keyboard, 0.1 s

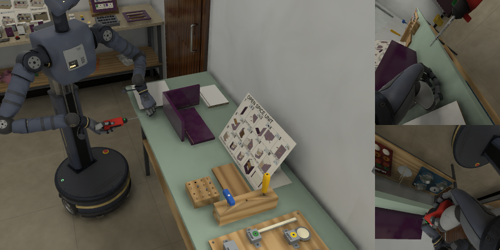R -402 1172 1449, 94 0 35, -11 95 28, 27, tips 15 26 124, 23 62 124, 1 74 126, -12 71 120, -28 66 109. L -215 1229 1620, 19 98 7, -39 1 92, 0, tips 18 -37 106, 19 -54 107, 6 -44 68, -9 -40 61, -21 -39 55. Base. Camera 2086, 0 63 78, 100 -1 0

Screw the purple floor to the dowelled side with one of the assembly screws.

R> x15 L> r3 ring 0 0 -1
